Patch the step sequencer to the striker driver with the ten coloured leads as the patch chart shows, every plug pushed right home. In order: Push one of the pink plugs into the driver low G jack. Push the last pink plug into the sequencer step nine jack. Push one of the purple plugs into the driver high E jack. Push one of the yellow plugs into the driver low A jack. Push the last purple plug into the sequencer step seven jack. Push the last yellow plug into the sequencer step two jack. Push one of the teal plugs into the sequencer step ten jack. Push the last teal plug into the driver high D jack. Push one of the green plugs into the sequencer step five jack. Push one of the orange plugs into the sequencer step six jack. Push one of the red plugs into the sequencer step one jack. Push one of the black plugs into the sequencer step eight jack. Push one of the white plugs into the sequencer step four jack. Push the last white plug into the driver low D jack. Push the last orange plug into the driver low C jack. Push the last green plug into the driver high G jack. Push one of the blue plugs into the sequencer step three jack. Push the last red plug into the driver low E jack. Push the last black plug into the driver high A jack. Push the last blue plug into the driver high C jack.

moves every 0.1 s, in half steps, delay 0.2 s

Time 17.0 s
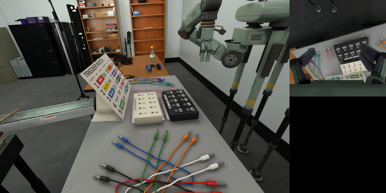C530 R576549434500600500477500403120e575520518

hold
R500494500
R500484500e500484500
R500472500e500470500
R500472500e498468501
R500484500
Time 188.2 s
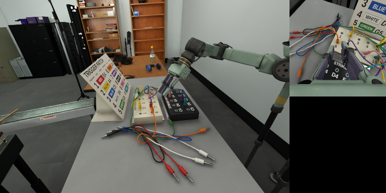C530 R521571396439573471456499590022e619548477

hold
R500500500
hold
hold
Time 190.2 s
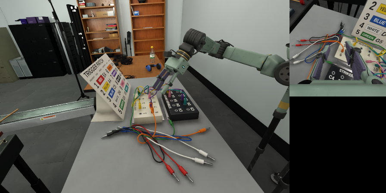C530 R512565381439574470456499590045e609546461

B507524500
B504516500
hold
hold
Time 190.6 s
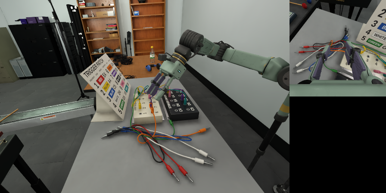C530 R506565371439574471456499590045e604546452

hold
hold
hold
hold
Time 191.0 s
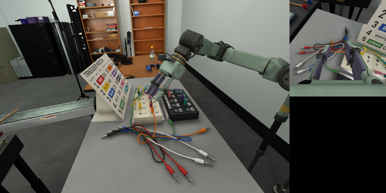C530 R506565372439574471456499590045e604546452

hold
R499490498499510492473
R500480494499522481500
R500474483498534468500
R500480474497540460500
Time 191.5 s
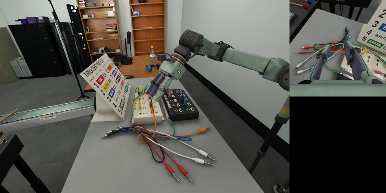C530 R506565372440575471458500591044e603545451

R502486462496546458500
R505492453496548458500
R506498439496548458500
R507506432498546458500
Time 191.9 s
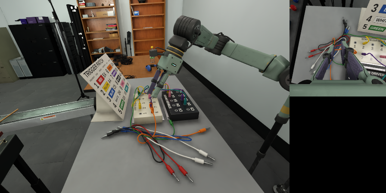C530 R506560365457589485490512599018e590530436

R508514423497546456500
R508520419495546457500
R509528416496546458500
R510536414496548458500
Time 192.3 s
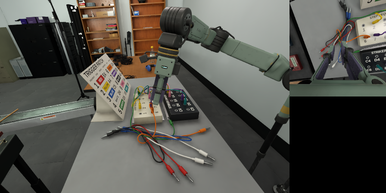C530 R507561353479598492522513597018e580525421

R510544418496546458500
R508550423495548457500
R507556432496546458500
R506562441496548458500
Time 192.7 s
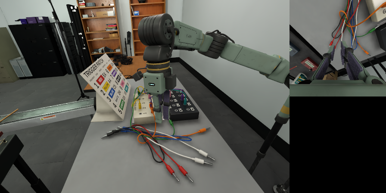C530 R509570334510599490559503581018e568530396

R503566454496546458500
R501570465496544458500
R501574476496534469500
R501572487496524480500
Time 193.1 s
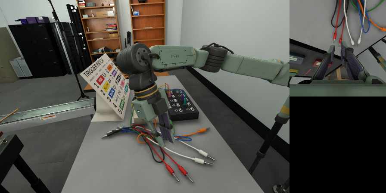C530 R510582323534592479580483557018e563542383

R500556496499512492500
R499536498
R500518500
R500508500
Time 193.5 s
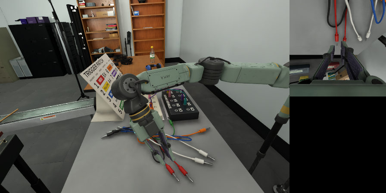C530 R510595320542586472585473545018e562550382

hold
hold
hold
hold
hold
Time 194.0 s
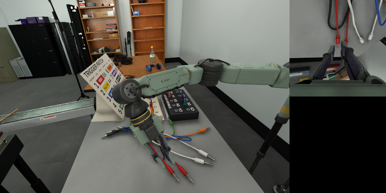C530 R510597320542586472585474545018e562550383

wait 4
R503514501497498499500
R506528504495496498500
R507534506
R507530506
R506522504
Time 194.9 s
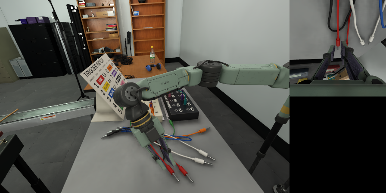C530 R511601321543585471584474547018e562552384

R503516503
R503512501
R503510501
hold
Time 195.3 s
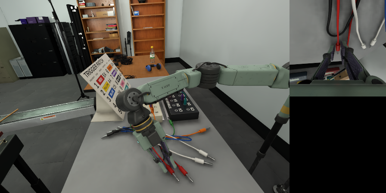C530 R512605321543585470584474547018e562554386

hold
R500500500500500500482
hold
hold
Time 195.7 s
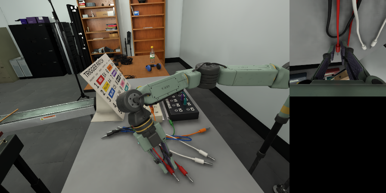C530 R512606321543585470584474547018e562555387

hold
hold
hold
hold
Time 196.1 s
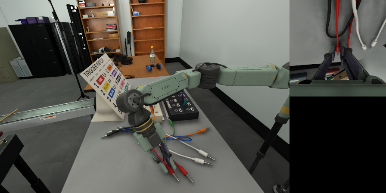C530 R512606321543585470584474547013e562555387

hold
R500484500
R500466500
R499440503502496504500
R499428503505492511500
R502426504508486520500
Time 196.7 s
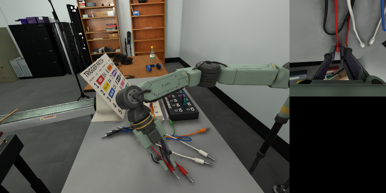C530 R512601321543585471584474548013e562553387

R502436506511482526500
R500444511512478530500
R499448513511476532500
R497450519511478532500
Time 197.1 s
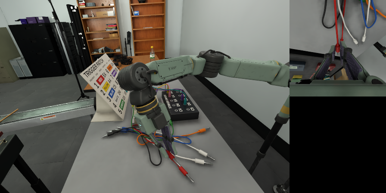C530 R512586323530594482581485556013e564540389

R494450522511478532500
R492452529511478532500
R490452534511478532500
R487454542511480532500e524462542
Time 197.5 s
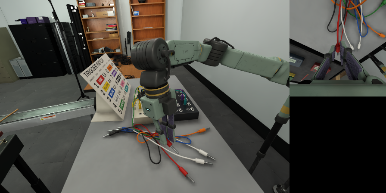C530 R511576327509599493573498568013e568530395

R486458545511478532500e524468544
R484460552513478532500e529470551
R482462557513478532500e526482554
R480468562513480532500e525498561
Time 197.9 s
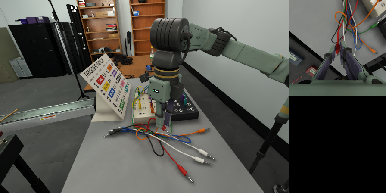C530 R508567337487599502561507579013e573523404

R479472565511480532500e527504567
R476476568511478532500e529514570
R477478572511478532500e529522572
R475486573511478532500
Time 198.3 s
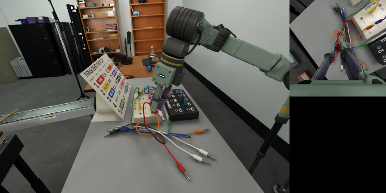C530 R504561350464593506546512588013e579523417

R475490573513478532500
R477496570513480532500
R478502567511480532500
R477510565512478534500
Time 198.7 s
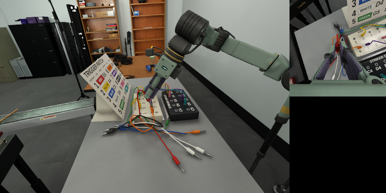C530 R500559363446584507531512594013e585526428

R480516562511478532500
R483522554511478532500
R484528552511478532500
R486536545511478532500
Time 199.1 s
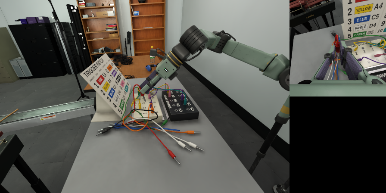C530 R496561377425567503511508599013e598533445

R488544539510480530500
R492558529508484525500
R495564519504490516500
R497554510501494508500
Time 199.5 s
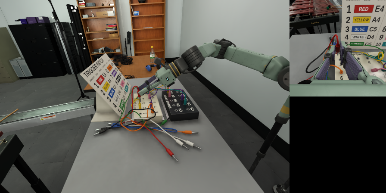C530 R494569385414551497497502600013e606542452

R497536503
R500520500
R500510500
hold
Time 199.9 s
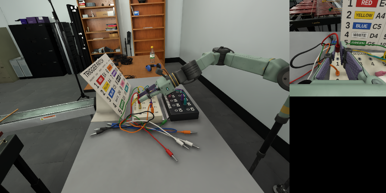C530 R493579387412547494493500600013e610554456

hold
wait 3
R500512500498502501500
R502524499
R502532499499502503500
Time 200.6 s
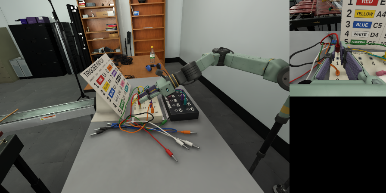C530 R493579387412547494494500600013e610554456

R503528501e503520501
R500530500e503514503
R500528500499500498500e500506500
R498522501501500487500e489486494
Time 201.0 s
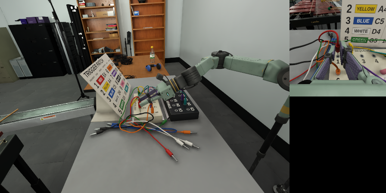C530 R494585387411546495495501600013e610559456

R498512501502500473500
R500508500503500464500
R501508502504500462500
R498508501504500462500
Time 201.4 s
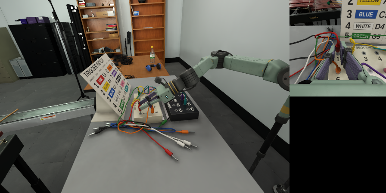C530 R493589387415553495495501600013e608556455

R498504501504500462500e469446472
R500510500503500475500
R500520500
R502528499
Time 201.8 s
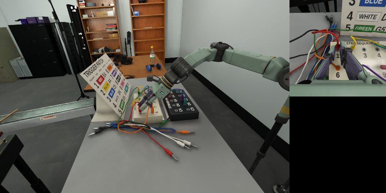C530 R493589387434575496495501600013e601543449

R500534500
R498534501
R500524500
R500522500
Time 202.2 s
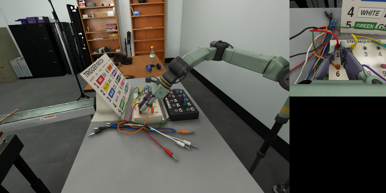C530 R493592387434575496495501600013e601544449

hold
hold
R500510500499500498500
R500500500500500500510
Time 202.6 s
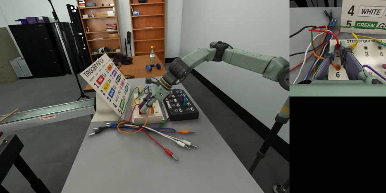C530 R493592387433575496495501600013e601545449

R500498500500500500508
hold
hold
R502496499
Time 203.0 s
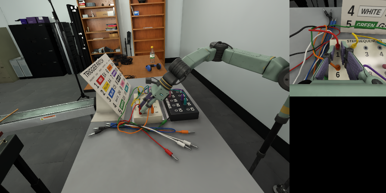C530 R493592387433574496495501600021e601545450

R511486500
R522474502
R536460503
R545452504
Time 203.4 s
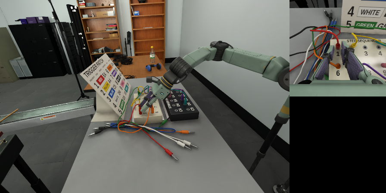C530 R495589387433574496495501600021e603543450

R543452504
R536454503
R531444502
R531430502499500498525
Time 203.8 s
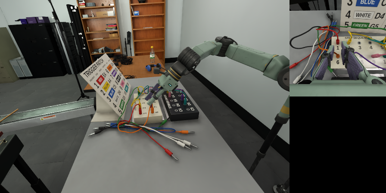C530 R504580387433574496495501600021e609538453

R518428501
R500444500
R493470499
hold
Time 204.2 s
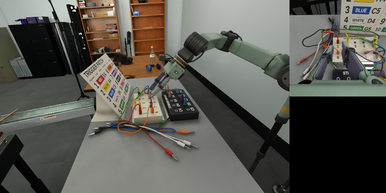C530 R508567388433575496495501600027e613533453

hold
hold
R498502501
hold
hold
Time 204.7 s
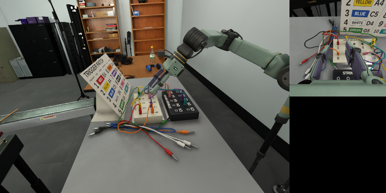C530 R507565388434575496495501600046e612531452

hold
B504501500
B516504500
B531509500
B544514500
B550516500
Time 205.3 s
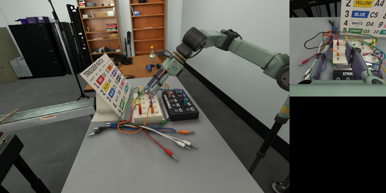C530 R504564388433574496495501600046e606531452

B548514500
B537511500
B520506500
R506494500501500502500
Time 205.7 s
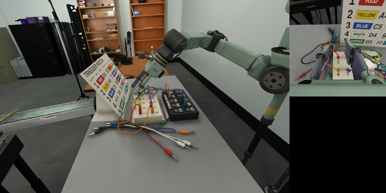C530 R482566386434575496495501600046e586531451

hold
hold
hold
hold
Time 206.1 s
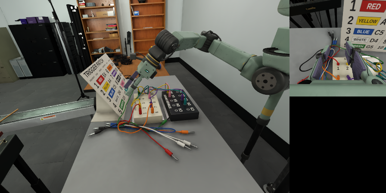C530 R480565386433574496495501600046e585531451

hold
R500498500499498498500
R498494501502492488500
R496488502504484477500
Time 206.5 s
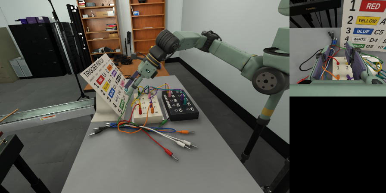C530 R480565386433575496495501600046e585531451

R492484501507474463500
R491484499508466456500
R490484497512458454500
R490488497515454457500
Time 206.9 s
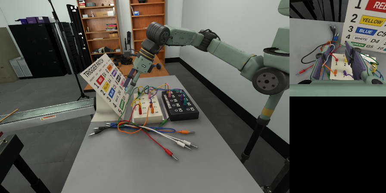C530 R479563386450586490481501598046e581529448

R488490496519450462500
R487494494520446468500
R486496493520444475500
R484498493518442482500
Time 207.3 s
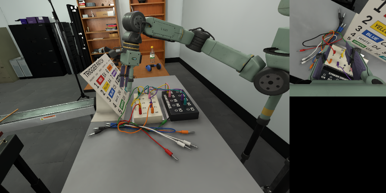C530 R477560386481598488450501587046e566526436

R483500490517440489500
R482502492515440494500
R481504490511438495500
R481508490507436497500
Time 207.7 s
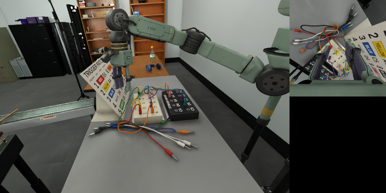C530 R473560384498600496416500554046e554525420

R478512489504436500500
R478514489503436501500
R476518488501436502500
R476520488501434502500
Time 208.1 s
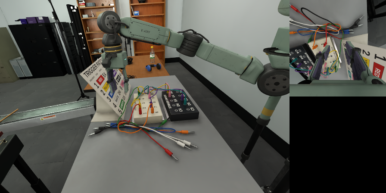C530 R469561382500600499402500518046e550526414

R476524488501436502500
R476526488500436500500
R476528488499436498500
R476530488499434498500
